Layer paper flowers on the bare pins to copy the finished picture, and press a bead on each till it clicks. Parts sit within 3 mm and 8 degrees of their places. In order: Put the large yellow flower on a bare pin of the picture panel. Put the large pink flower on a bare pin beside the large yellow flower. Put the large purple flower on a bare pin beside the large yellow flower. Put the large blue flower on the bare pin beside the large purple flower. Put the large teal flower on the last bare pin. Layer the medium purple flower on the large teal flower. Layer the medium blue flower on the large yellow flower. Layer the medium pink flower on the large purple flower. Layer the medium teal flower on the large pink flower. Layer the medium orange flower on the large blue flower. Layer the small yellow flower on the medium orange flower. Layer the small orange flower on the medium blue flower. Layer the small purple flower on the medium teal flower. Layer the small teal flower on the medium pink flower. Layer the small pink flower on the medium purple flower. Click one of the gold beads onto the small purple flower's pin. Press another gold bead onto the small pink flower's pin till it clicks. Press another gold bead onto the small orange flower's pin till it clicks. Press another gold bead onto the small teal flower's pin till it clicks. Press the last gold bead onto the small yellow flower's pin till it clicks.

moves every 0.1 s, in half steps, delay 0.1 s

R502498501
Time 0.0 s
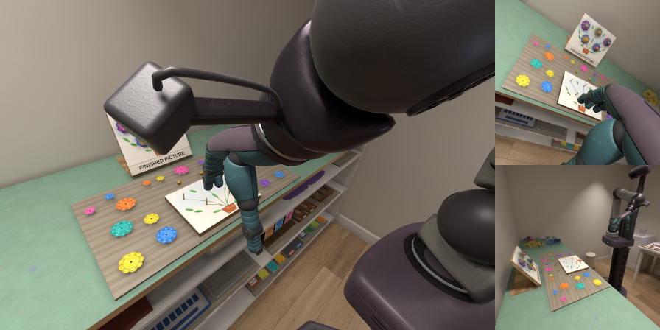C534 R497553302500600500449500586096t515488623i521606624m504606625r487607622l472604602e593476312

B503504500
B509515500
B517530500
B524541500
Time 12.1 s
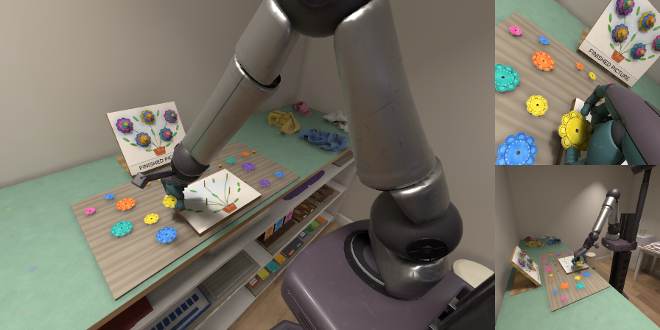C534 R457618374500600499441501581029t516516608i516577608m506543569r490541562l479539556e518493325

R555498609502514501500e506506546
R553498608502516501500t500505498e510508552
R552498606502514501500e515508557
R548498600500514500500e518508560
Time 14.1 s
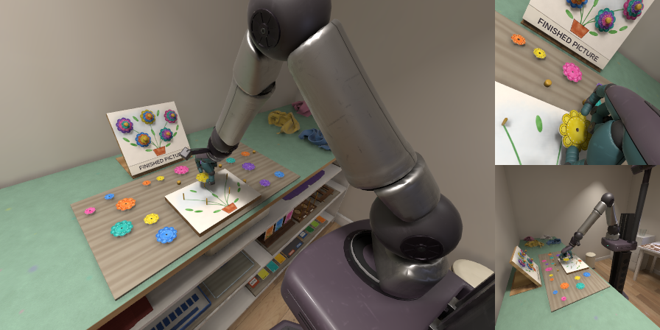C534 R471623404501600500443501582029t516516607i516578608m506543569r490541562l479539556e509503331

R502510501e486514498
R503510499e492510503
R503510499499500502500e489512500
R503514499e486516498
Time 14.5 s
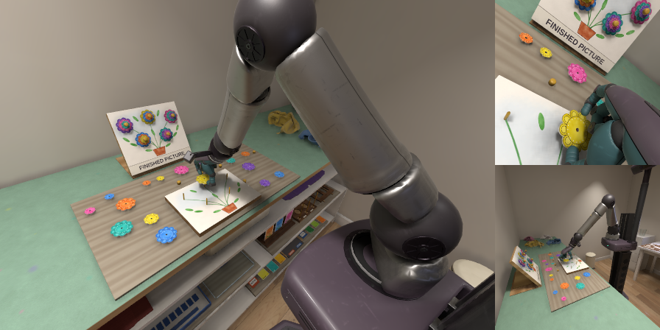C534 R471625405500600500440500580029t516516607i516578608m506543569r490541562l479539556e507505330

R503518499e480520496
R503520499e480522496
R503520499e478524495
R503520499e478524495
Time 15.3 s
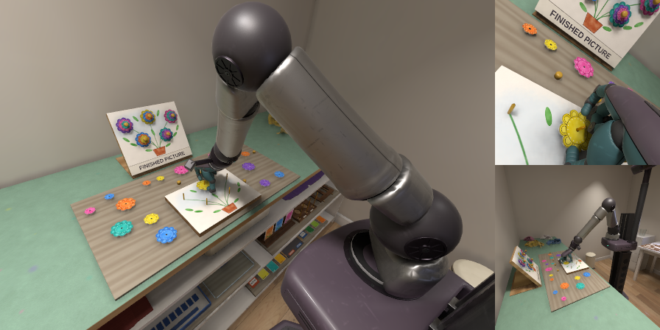C534 R471631405500600500440500580029t516517607i516578608m506543569r490541562l479539556e501512329

R503500499
hold
hold
hold
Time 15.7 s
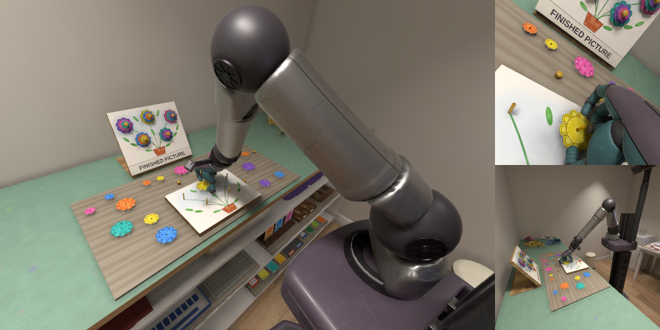C534 R471631405500600500440500580029t516517607i516578608m506543569r490541562l479539556e501512329

R503496499t500502499i500497499
R503490499t501500500i500499500
R502476501t500498501i500502504
R501460503t499495503i500503506
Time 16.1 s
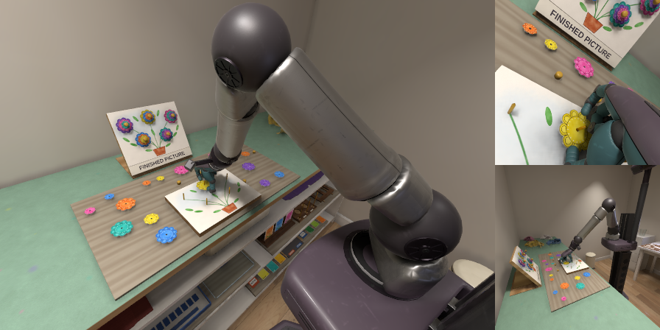C534 R471630405500600500440500580030t516516608i516579609m506543569r490541562l479539556e502510329

R494448508t498492507i499506509m500500501r500500501l500500501e555448528
R487442516t499495506i499503504m500500503r500500502l500500502e562448538
R469448532t500498503m500500504r500499503e528478521
R449464552t500500501i500500499r500499503l500500502e478522499
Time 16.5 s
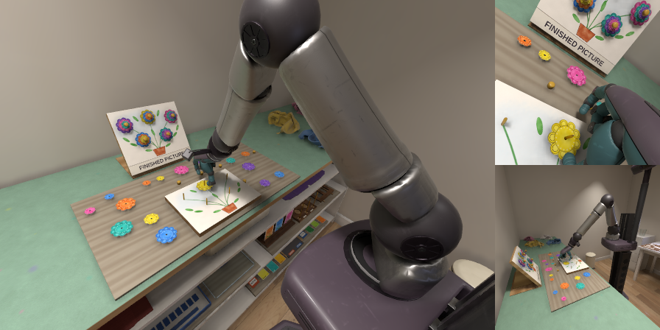C534 R469621407500600500440500580039t515509614i515583616m506543572r490541563l478539557e510503334

R433482569m500500502e438564488
R422494579t500500501l500500501e425586496
R420496583500502500500m500500501r500500501l501500501e431594507
R421498581e443594521
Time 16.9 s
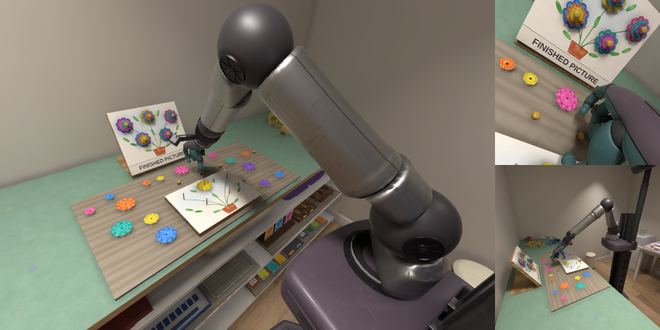C534 R456619420500600500440501580039t515510615i515584616m506543574r490540566l478539559e499515333

R433504569e458586527
R449514552e472570529
R469524532e483552525
R487532516502502501500e489536519
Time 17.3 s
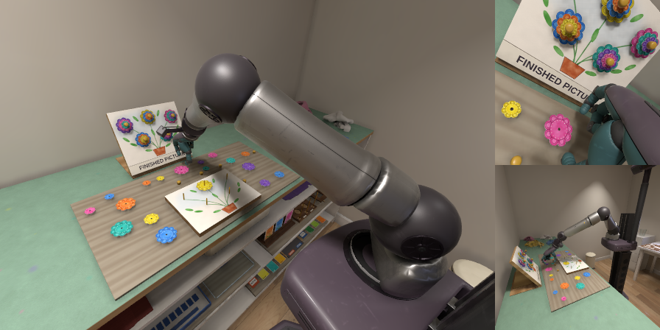C534 R445621430500600499441501580039t515510615i515584616m506543574r490540566l479539559e493528337

R498534506
R502526501
R503514499
hold
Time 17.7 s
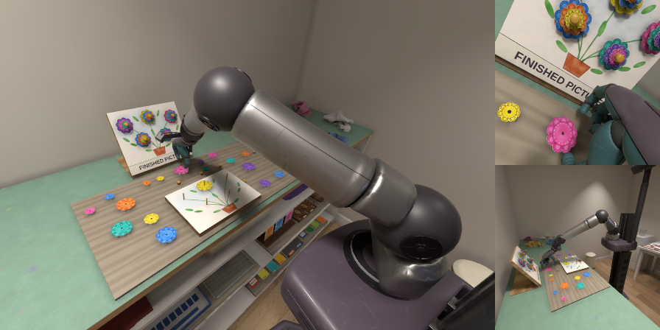C534 R445626431501600500441500581039t515510615i515584616m506543574r490540566l479539559e493531339

R503500499
hold
hold
R500510500498500499500t500498503i500502503
R497522501496500498500
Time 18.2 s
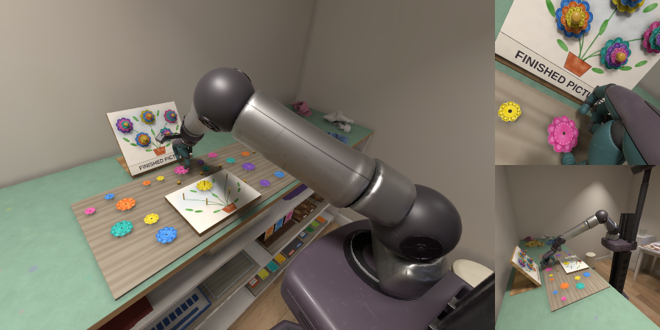C534 R445627431500600500441500581039t515510615i515584616m506543574r490540566l479539559e493531339

R497532501
R500534500
R501524498
R503516499
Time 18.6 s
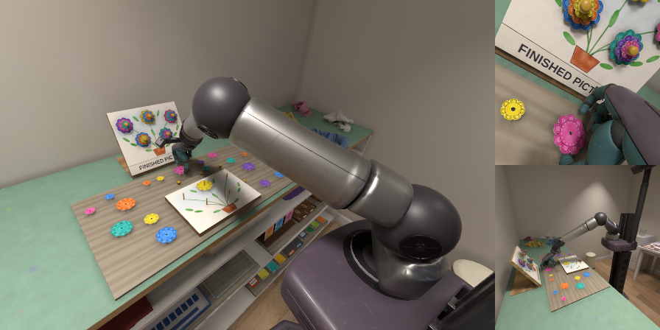C534 R444633431501600498441502581041t515508618i515586619m506543574r490540566l479539559e491536341

hold
hold
hold
R503504499t500503496i500495493
R503510499t500505492
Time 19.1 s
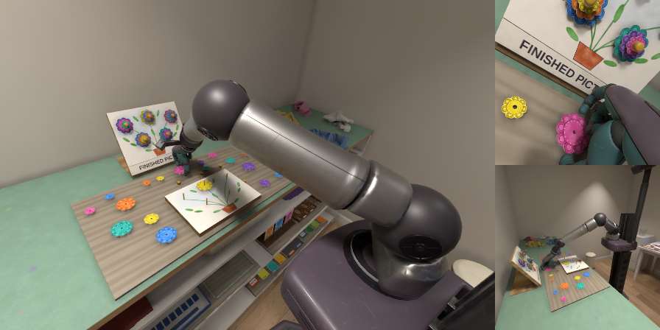C534 R444634431501600498441502581040t515509617i515584617m506543574r490540566l479539559e491536341

R503512499i500496492
R503510499t501504493i501496494
R503506499t501504495i501496496
Rt501504497i501496498
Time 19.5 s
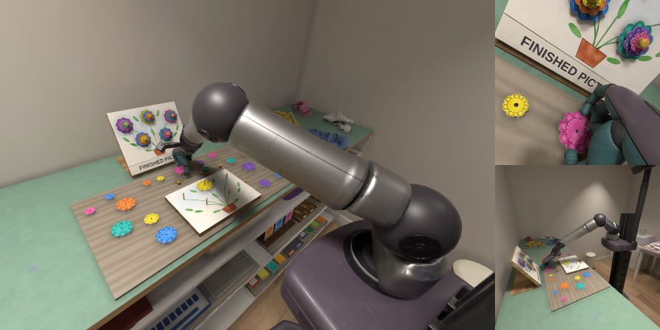C534 R444636431501600498441502581030t516515608i516578608m506543574r490540566l479539559e491538342

Rt500502500i500501500
Rt500503500i500497499m500500499r500500499l500500499
Rt500504500i501496499m500500497r500500497l500500498
Rt500504499l500500497
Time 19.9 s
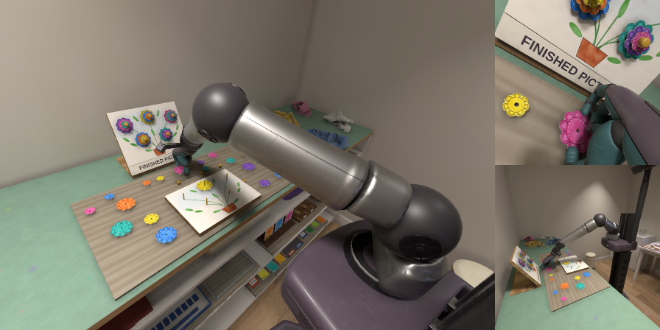C534 R444636431501600498441502581029t516516607i516578607m506543574r490540566l479539559e491538342

Rm500500497r500500497
Rm500500497
R503496499i500496499r499501498l500501499
R503490499t500505499i500495499l500501499
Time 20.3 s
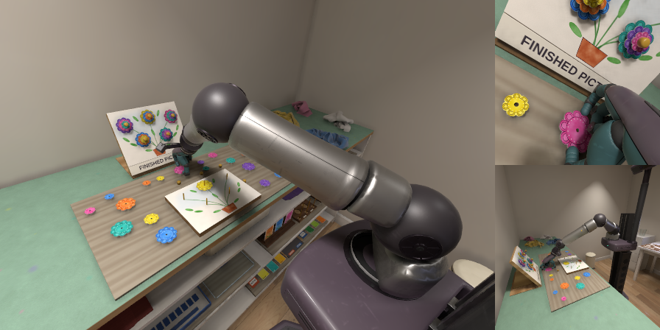C534 R444636431501600498441502581029t516516607i516577607m506543569r490540562l479540556e491538342

R503478499502500501500
R505462498504498502500t501506499i501494499m500501498r500501498l500500498
R518442495503496503500
R537428490501494503500t500509498i501491498m500500497r500501498l500500498
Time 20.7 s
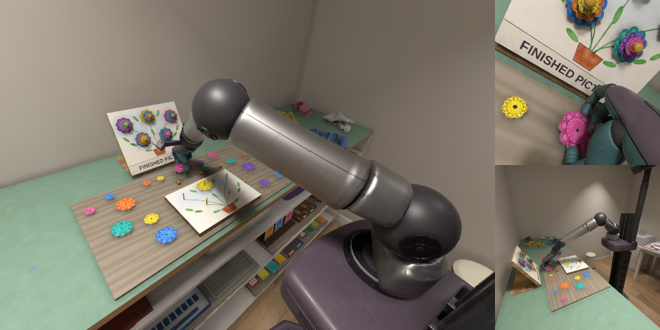C534 R444631431500600500441500580029t516516607i516577608m506544567r490542560l478540554e492533340

R564424482500488500500e548402499
R590430474500484500500t500510497i501490497m500500498r500501498l500501498
R608450468500480500500
R617472466500478500500t500511497i502488496m500501498r500501498
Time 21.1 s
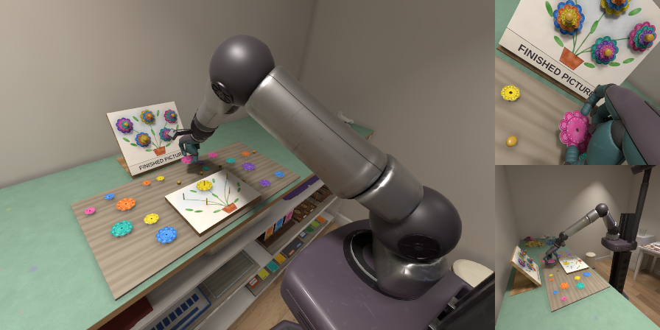C534 R455620428500600500435500576029t516517607i516578608m506544565r490542558l478541552e499520341

R620490465498476499500
R620496465498476499500
R615498465498476499500
R608498466500476500500
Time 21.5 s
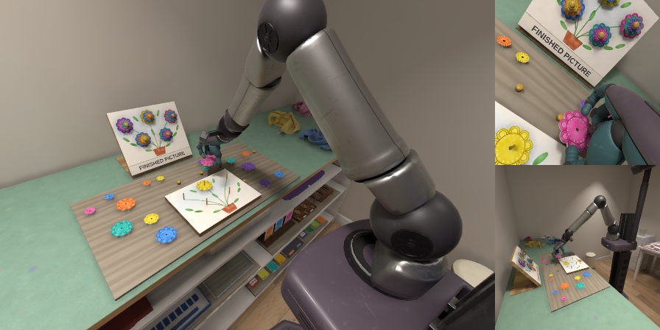C534 R478618422500600500425500566029t516517608i516578608m506545563r490543557l478541552e519502348

R588502473500482500500
R563506480500486500500
R535510489
R518512495
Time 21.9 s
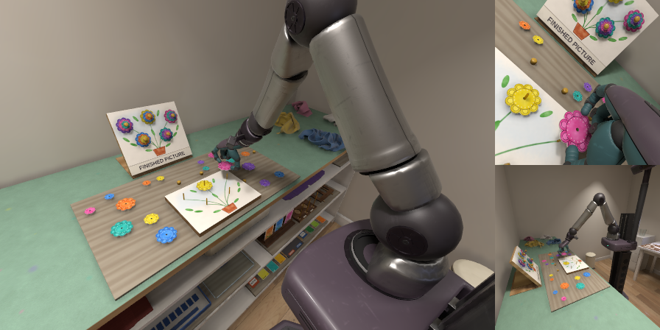C534 R490618418500600500419500558029t516517608i516578608m506545563r490543557l478541552e525498350

R507510499
R504508500
hold
hold
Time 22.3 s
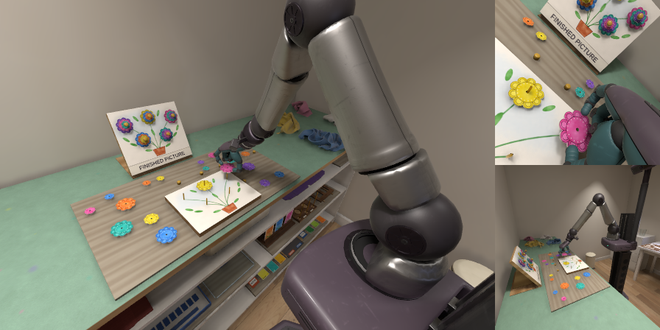C534 R491620418500600500419500558029t516517608i516578608m506545563r490543557l478541552e525499351

hold
R501508498
R499518497
R499522497
R501518498
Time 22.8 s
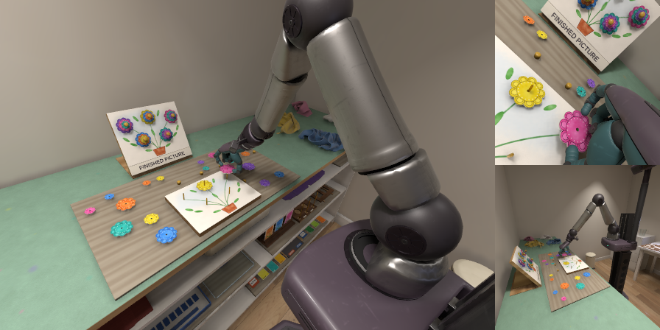C534 R490622418500600500419500558029t516517608i516578608m506545563r490543557l478541552e524501352

R501512498
R503510499
R503512499
R503516499
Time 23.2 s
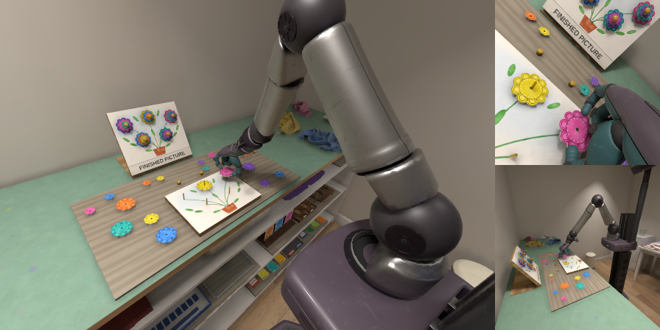C534 R490625418500600500419500558029t516517608i516578608m506545563r490543557l478541552e523502353

R503520499
R503522499
R503522499
R503520499
